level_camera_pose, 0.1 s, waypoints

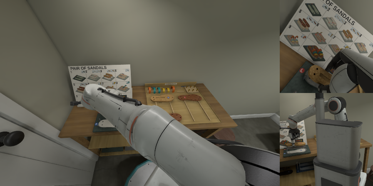R -201 524 373, -1 100 1, -6 -1 100, 28, tips 22 32 177, 21 100 178, 9 64 89, -15 60 80, -31 60 72. Base. Head 43 46. Camera 1395, 0 72 69, 100 0 0
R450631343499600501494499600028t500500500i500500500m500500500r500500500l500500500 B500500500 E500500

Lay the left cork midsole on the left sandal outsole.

R450633343503600501493499600013t502528493i503473493l501499501 E498500
